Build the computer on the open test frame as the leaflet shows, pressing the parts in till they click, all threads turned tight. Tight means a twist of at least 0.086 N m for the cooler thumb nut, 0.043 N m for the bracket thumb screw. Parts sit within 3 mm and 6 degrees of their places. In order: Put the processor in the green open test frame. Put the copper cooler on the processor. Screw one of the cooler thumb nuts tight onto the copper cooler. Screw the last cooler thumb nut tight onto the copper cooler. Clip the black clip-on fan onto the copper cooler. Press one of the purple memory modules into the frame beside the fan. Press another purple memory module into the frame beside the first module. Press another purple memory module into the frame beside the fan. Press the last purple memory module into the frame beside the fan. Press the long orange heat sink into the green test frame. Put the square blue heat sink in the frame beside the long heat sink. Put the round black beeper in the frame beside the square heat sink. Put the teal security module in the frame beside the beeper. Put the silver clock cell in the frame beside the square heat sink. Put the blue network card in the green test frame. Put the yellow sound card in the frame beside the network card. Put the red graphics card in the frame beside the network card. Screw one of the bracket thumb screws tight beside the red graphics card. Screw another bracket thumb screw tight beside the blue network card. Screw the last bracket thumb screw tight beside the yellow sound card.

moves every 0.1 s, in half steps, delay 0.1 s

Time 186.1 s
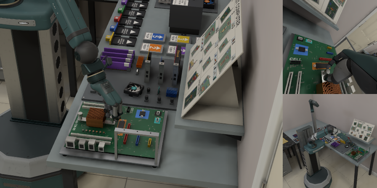C537 R478747544500600500565500424006t507531625i525561626m507545570e412637615

Rt502509499i498491498
Rt508511499i494488497
Rt510507500i495491498
hold
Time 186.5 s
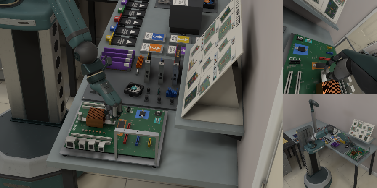C537 R477747544500600500565500424000t506538625i525554625m507545570e412637615

Rt509506499i496492497
Rt510507498i496492496
Rt510508497i496492496
Rt510509497i496491496
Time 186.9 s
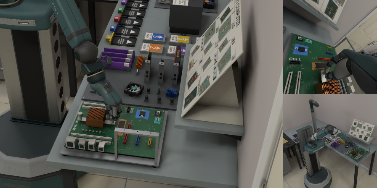C537 R477747544500600500565500424000t507536625i523556626m507545570e412637615

R500500500t510510497i496490496
Rt510511496i497489496
hold
Rt505500500i498501500
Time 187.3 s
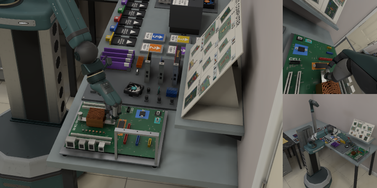C537 R477747544500600500565500424003t513533625i517558626m507545570e412637615

Rt503498500i498503500
Rt503496500i499505500
Rt500497499i500503499
Rt494499500i505502500
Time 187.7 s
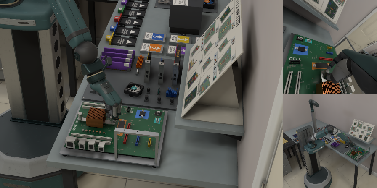C537 R477747544500600500565500424007t516530625i515561626m507545570e412637615

Rt489502500i510498500
Rt488505500i512495500
Rt492506500i507494500
Rt499508500i500492499
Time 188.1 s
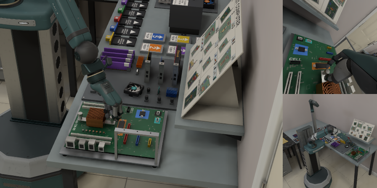C537 R478747544500600500565500424004t505533625i527559626m507545570e412637615

Rt506510499i495489497
Rt509511498i494488496
Rt510506499i496492498
Rt510506499i497493497
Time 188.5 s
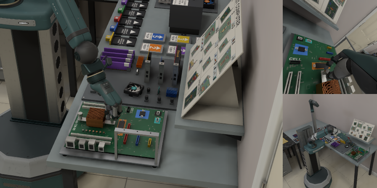C537 R477747544500600500565500424000t505538625i525554626m507545570e412637615

Rt510507498i497493496
Rt510508498i496492496
Rt510509497i495492496
Rt511510497
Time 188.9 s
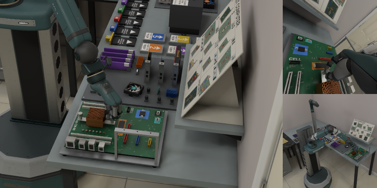C537 R477747544500600500565500424000t507536625i523556625m507545570e412637615

Rt510511496i497490496
Rt509512496
hold
R501498502t504499500i499502500
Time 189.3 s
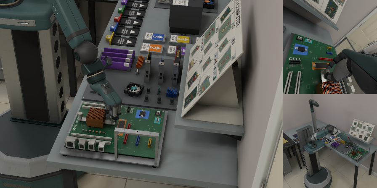C537 R477747544500600500565500424003t513533625i517558625m507545570e412637615

Rt504496500i499505500
Rt502496500
Rt497498500i503503500
Rt491501500i508499500
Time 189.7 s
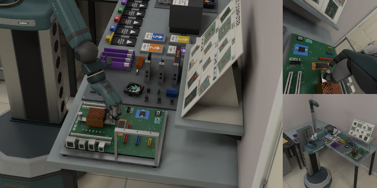C537 R478747544500600500565500424009t516530625i516562625m507545570e412637615

Rt488504500i511496500
R497500499t489506500i509494500
Rt496507499i503493499
Rt504509499i497490498
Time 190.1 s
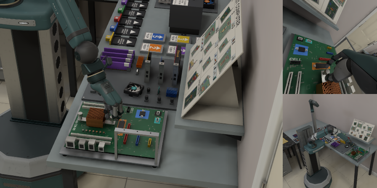C537 R477747544500600500565500424003t504534625i528558626m507545570e412637615

Rt509511498i494488497
Rt510507500i495492498
Rt509506499
Rt510507499
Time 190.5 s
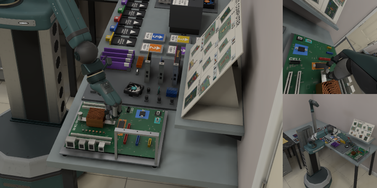C537 R477747544500600500565500424000t506538625i525555626m507545570e412637615

Rt510507498i496492496
Rt510508497
Rt510509497i495491496
Rt510510497
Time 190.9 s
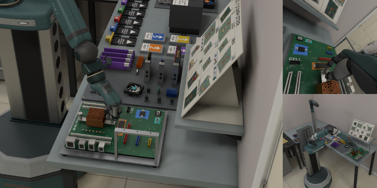C537 R477747544500600500565500424001t508535625i522557626m507545570e412637615

R501500502t509511496
Rt508512496
Rt504499500i498501500
Rt504497500i498504500
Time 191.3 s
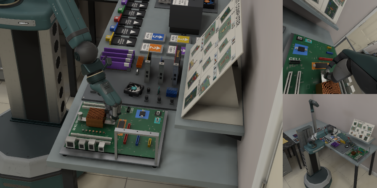C537 R477747544500600500565500424003t512533625i517558626m507545570e412637615

Rt504495500i499505500
Rt500497500i501503500
Rt493499500i506501500
Rt488503500i510497500
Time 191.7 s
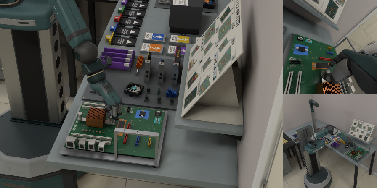C537 R477747544500600500565500424010t516529625i516563626m507545570e412637615

Rt488506500i511494500
R497500499t493507499i506493499
Rt501508499i500492498
Rt508511499i495489497
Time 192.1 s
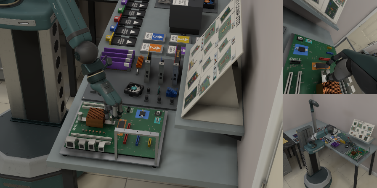C537 R477747544500600500565500424000t503535625i528556626m507545570e412637615

Rt509511499i494489497
Rt509506499i495492497
R500500500t509506499
Rt510506498i496492496
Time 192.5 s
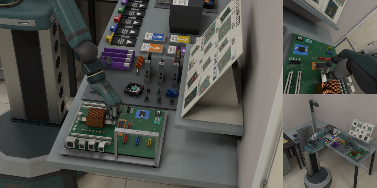C537 R477747544500600500565500424000t506538625i524555626m507545570e412637615

Rt510508497
Rt511509497i496491496
Ri496490496
Rt511511497
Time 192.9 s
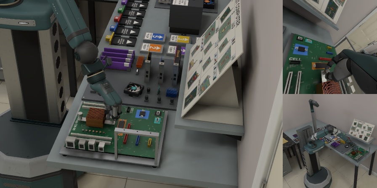C537 R477747544500600500565500424001t509535625i520557626m507545570e412637615

hold
R501498502t509512496
Rt505508497i500492497
Rt505500499i499500499
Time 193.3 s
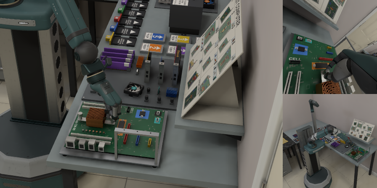C537 R477747544500600500565500424003t512533625i517558626m507545570e412637615

Rt505495500i499505500
Ri499505500
hold
Rt500499500
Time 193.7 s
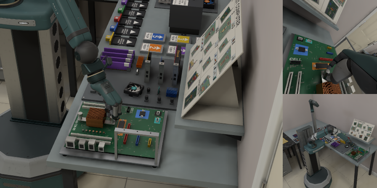C537 R478747544500600500565500424009t516529625i516562625m507545570e412637615

Rt499500500
R497500499t500501500
Ri500501500m500500502
Rt499501500
Rt499500500i500501500m500500502
Rt499506500i500495500m500499503
hold
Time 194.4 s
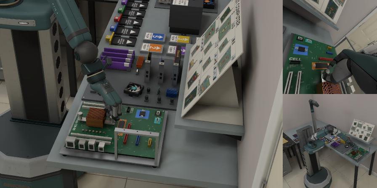C537 R477747544500600500565500424010t515530625i515564625m507545572e412637615

Rt500506500i501494500
Rt500502500i500498500
Rt501506498i501495498
Rt501510497i502491497m500500497
Rt501512496i502489496
Rm500500497
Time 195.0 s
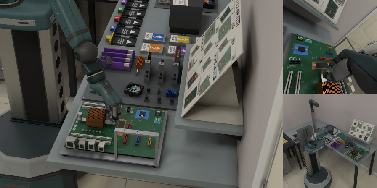C537 R477747544500600500565500424003t515533625i516559625m507544572e412637615

Rm500500497
Ri501490497m500500497
Rm500500497
hold
Rm500500497
hold
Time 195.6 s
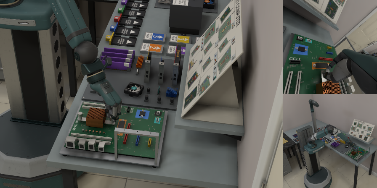C537 R477747544500600500565500424003t515533625i516559625m507544567e412637615

hold
Rm500500497
hold
hold
hold
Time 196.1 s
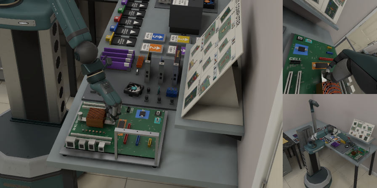C537 R477747544500600500565500424003t515533625i516559625m507544564e412637615

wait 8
Rt501506498i501494498m500500501
Rt500496500i500504500m500500502
Rt499496500i501505500m500500503
Rt495497500i505503500m500500503
Rt491501500i509499500
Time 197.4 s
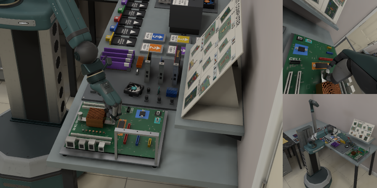C537 R477747544500600500565500424008t515530625i517562625m507544566e412637615

Rt488505500i510495500m500500502
R497500499t491506500i507494500
Rt498507500i502493499m500500502
Rt505509499i496490498
